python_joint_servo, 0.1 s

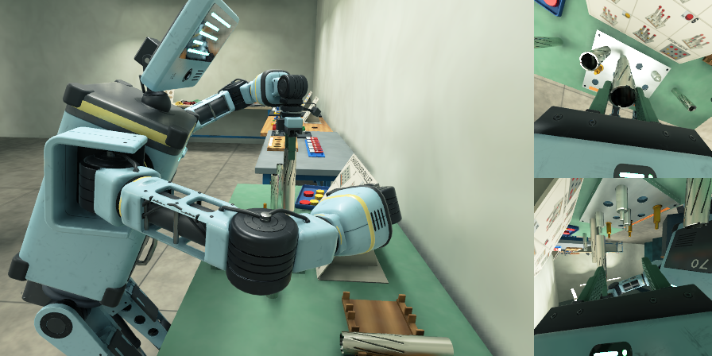R joints 105 42 -84 82 -29 76 -98, 494 -106 214, -40 84 -37, -85 -49 -19, 65. L joints 139 36 -95 101 112 -97 67, 471 160 296, 0 1 -100, 3 -100 -1, 40. Torso joints 427. Base. Camera 278 -885 542, 11 95 -29, 99 -11 2
right.servo_j([1.839, 0.735, -1.474, 1.432, -0.500, 1.334, -1.708])
right.gripper.move(0.065)
left.servo_j([2.432, 0.623, -1.650, 1.755, 1.950, -1.692, 1.169])
left.gripper.move(0.040)
torso.move(0.427)
base.move(0.000, 0.000, 0.000)

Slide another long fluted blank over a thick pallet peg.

right.servo_j([1.888, 0.745, -1.492, 1.338, -0.596, 1.489, -1.800])
right.gripper.move(0.057)
left.servo_j([2.435, 0.622, -1.647, 1.756, 1.953, -1.694, 1.171])
left.gripper.move(0.030)
